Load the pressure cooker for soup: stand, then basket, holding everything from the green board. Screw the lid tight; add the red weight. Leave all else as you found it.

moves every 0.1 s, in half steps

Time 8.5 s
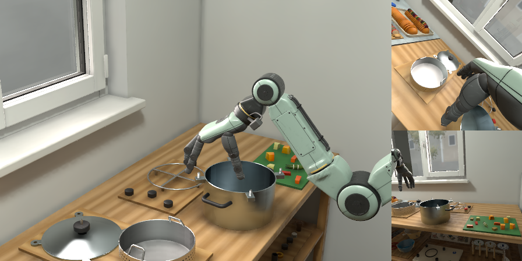C522 R518662571500600500403500526115t519487648i527625649m505626650r484626645e606663543

hold
Rm500498500
Ri497500500m500477498r500488501
Ri495500500m501448482r500451492
Ri493500499m502436455r502430465
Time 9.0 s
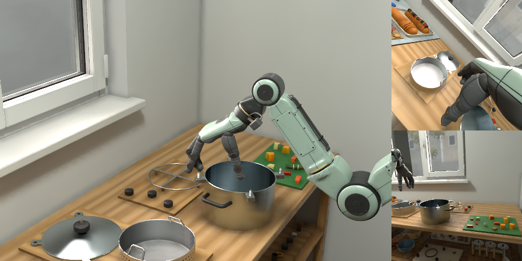C522 R518662571500600500403500526099t519487648i523624649m506585640r483592643e606663543

Rm502454450r503440438
Rm502480464r504472445
Rm501495486
Rm500498492r500500491
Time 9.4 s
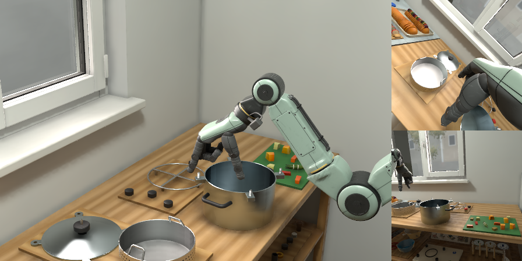C522 R518662571500600500403500526081t520487647i520621650m508553595r487548581e606663543

Rm500500494
Rm500500496 B502500497
B506500489
B512500479
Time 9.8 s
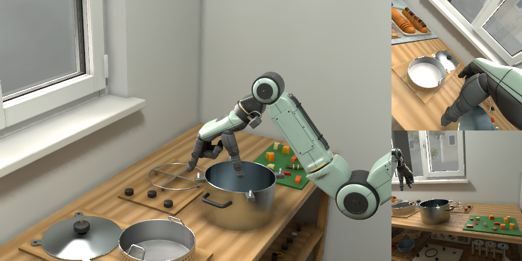C522 R518662575500600500404500528081t520487647i520621650m508553590r487548580e605663544

R497502503 B518500469
B523499460
R499502504 B527499451
B531498446
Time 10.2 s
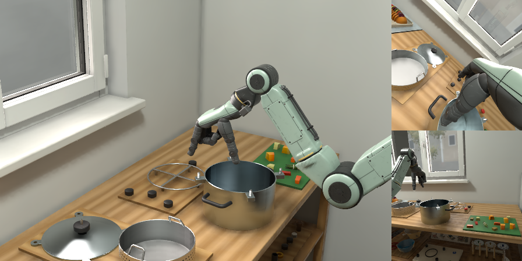C522 R517662601500600500409500540081t520487647i520621650m508553590r487548580e600663557

B533498442
B535498440
B536498439
B535498439
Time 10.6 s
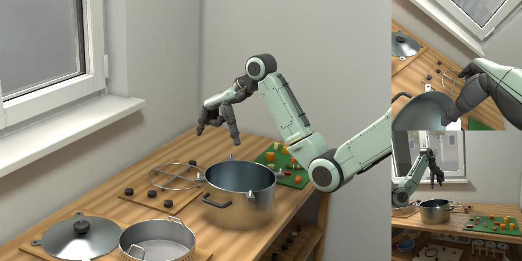C522 R522662636500600500418500557081t520487647i520621650m508553590r487548580e596663577

B533498442
B531498447
B528499453
B523499461
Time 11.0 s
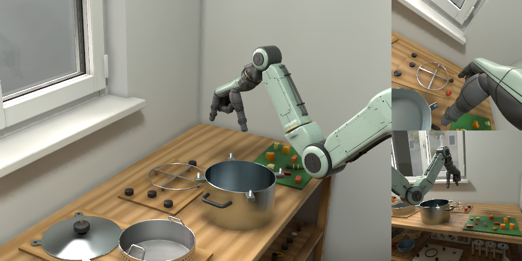C522 R532662665500600500428500569081t520487647i520621650m508553590r487548580e595663596

B518499468
B512499477
B507499488
R499498496
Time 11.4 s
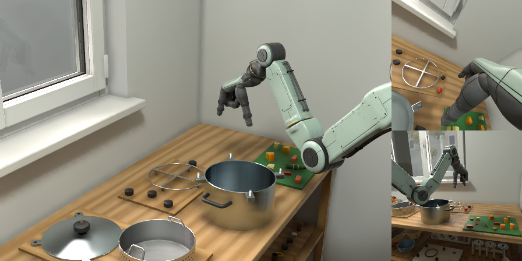C522 R537662675500600500432500573081t520487647i520621650m508553590r487548580e596663604

hold
hold
hold
hold
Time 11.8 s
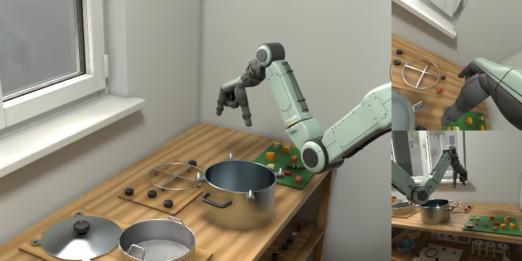C522 R536662675500600500432500573081t520487647i520621650m508553590r487548580e596663604

B500500500 E508506
E531522
E557540
E572550
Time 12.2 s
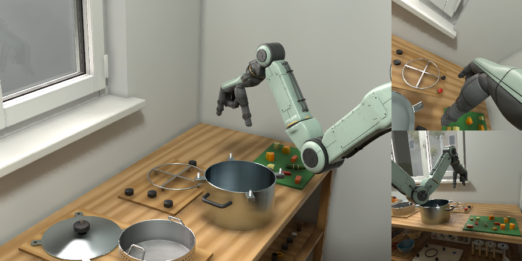C522 R536662675500600500432500573081t520487647i520621650m508553590r487548580e596663604

E564544
hold
hold
hold
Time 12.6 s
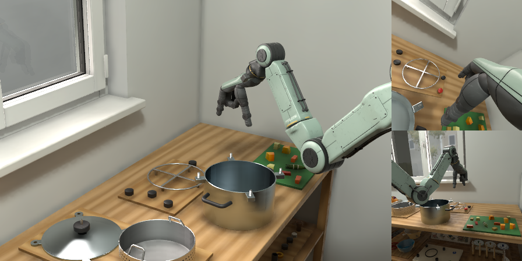C522 R536662675500600500432500573081t520487647i520621650m508553590r487548580e596663604

hold
hold
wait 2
R481518497500504500500t500503501i500498500
R459538497500508500500t500506501i500495500
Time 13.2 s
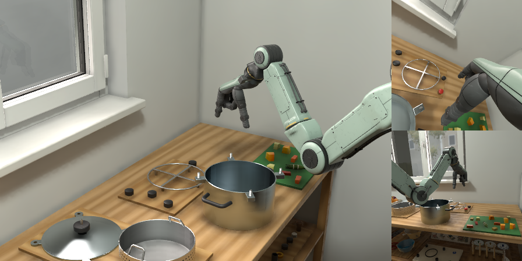C522 R534665674500600500433500575077t520488648i520617651m508553590r487548580e595663603

R439558496500516500500t500509501i500493500
R425570493500524500500t500510500i500495498
R419580492500530500500t500510500
R414582492502532501500t500510500i500496499
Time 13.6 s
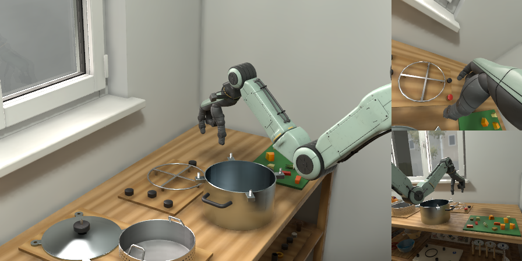C522 R517680673500600499449501586061t520501649i520609650m508553590r487548580e589664597

R413580494502532501500t500511500i500493500
R416580493502532501500t500511500i500490500
R420574493504528502500t500511500i500489500
R428568492504524502500t500511500i500489500
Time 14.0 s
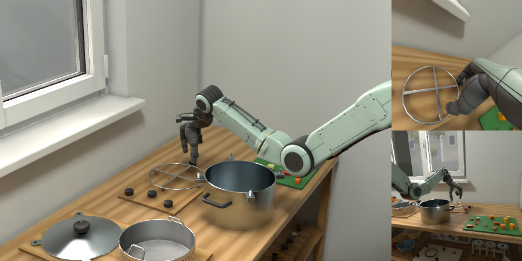C522 R499697672500600499469501595042t520515649i520598650m508553590r487548580e579660593

R444552496502516501500t500510500i500489500
R462536496502508501500t500509500i500495500
R480518499502504501500t500502500i500496500
Rt500502500i500497500
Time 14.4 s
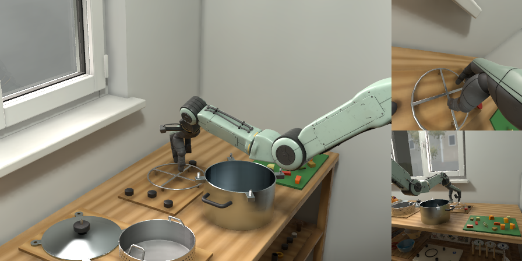C522 R492704672501600500475500597029t520523649i520590650m508552590r487548580e573655593

Rt500501500m500500499
Rt501513498i501487498m500500497r500501497
R500502500t500501500i499499500m501500500r500501500
R496520500t499502500i499498500m500500501
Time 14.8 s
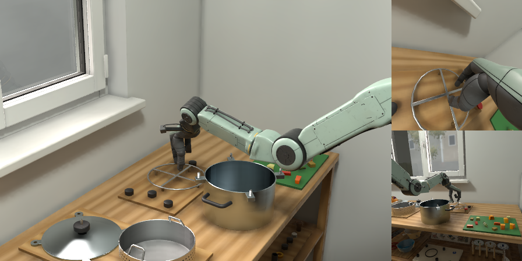C522 R492704672500600500475500597020t520529648i520583649m508552588r487549579e573655593

R490540502t499501501i499499501r500500501
R490548502
R495544502t500504500i500496500
R500528500t500505500i501495500
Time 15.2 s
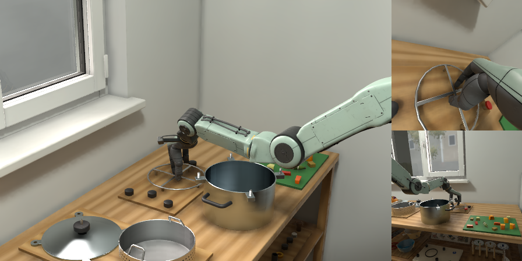C522 R490715672501600500475501597016t519531649i520581650m508552589r487549580e572654593

R500512500t500505500i501495500
Rt500505500i501495500
Rt500504500i500495500
Rt500505500i500495500
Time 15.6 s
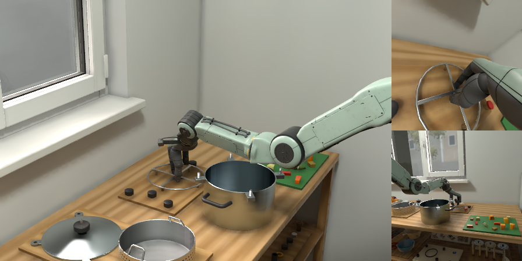C522 R490715672500600500475500597008t519537649i521575650m508552589r487549580e572654593

Rt500499500i500495500
Rt501506498i501495498m500500499
Rt501511496i502490496m500500496r500500496
Rt501515496i502489496
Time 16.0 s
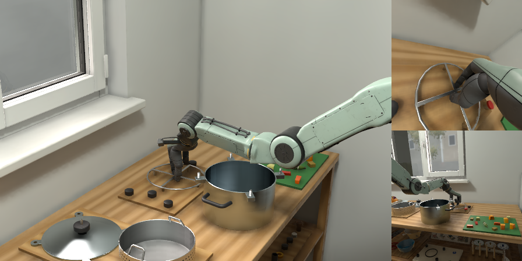C522 R490715672500600500475500597004t520539648i522572649m508553587r487549577e572654593

Rt500508498i501494498m500500496
Rm500500496r500500497
Rm500500496r500500497
Rm500500496r500500497
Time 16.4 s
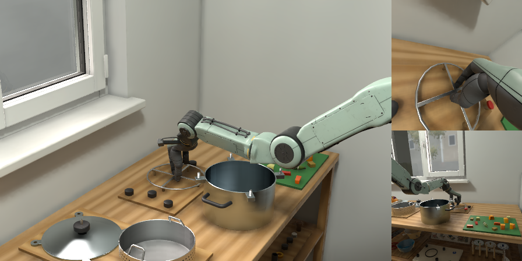C522 R490715672500600500475500597004t520539648i522572649m508553582r487549573e572654593

Rm500500496r500501497
hold
Rm500500497r500501497
R500496500
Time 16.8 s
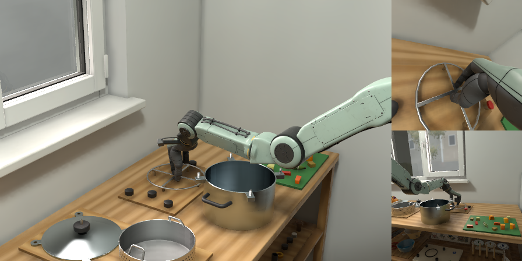C522 R490715672500600500475500597005t520539648i522572649m508553578r487550570e572654593

R500476500m500501497r500501497
R500448500500498500500
R500414500500494500500
R503392499500492500500t501509498i501492498r499501499
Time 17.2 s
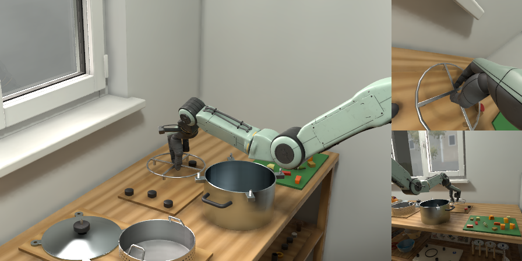C522 R490702672500600500472500596005t519539648i521572649m508554576r487551568e572654593

R507388495500490500500t501511497i501490497
R513396487500488500500t502512496i502488496
R528416472498488499500t501514496i502486496
R544434457498488499500t502516495i503483494
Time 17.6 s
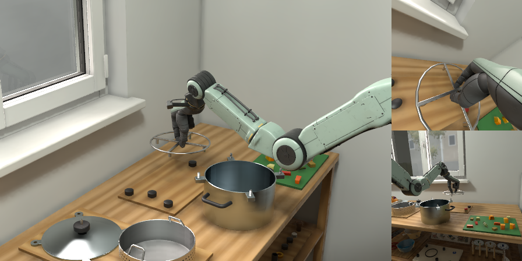C522 R495681667499600500464499593004t520540648i521572650m508554576r486552567e573655593

R559456445498486499500
R568474436498486499500t502517495i503483494
R574488430499486497500
R579496424499484497500
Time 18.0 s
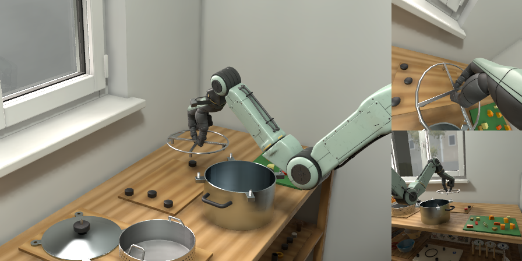C522 R510675653499600501454499589003t520541648i522572649m508554576r486552567e583666586

R586502418498484499500
R593504415496484498500
R593504413497486496500
R586504418499488497500
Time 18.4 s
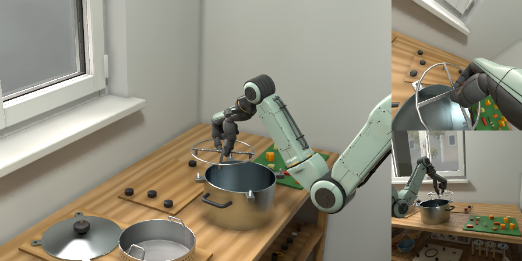C522 R530676635499600501445498583003t520541648i522572649m508554576r486552567e598678575

R572506429496490498500
R553504448496494498500
R533502470
R514502485
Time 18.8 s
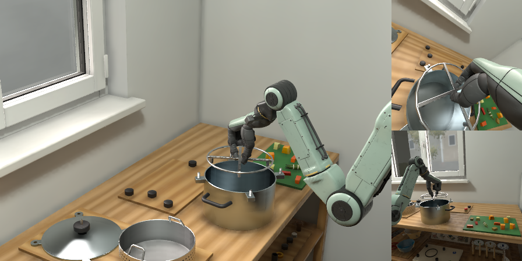C522 R540676625499600501442499581003t520540648i522572649m508554576r486552567e608682568

R504502496
hold
R500500500498498499500
hold
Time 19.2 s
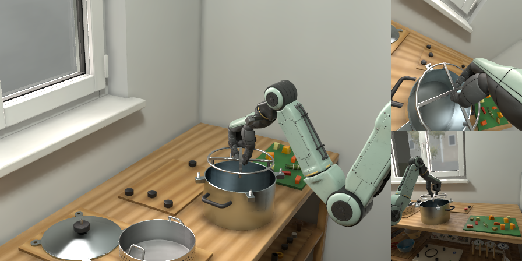C522 R540677624500600500441500581003t520541648i522572649m508554576r486552567e608683568

hold
R503522499
R503550499
R503570499
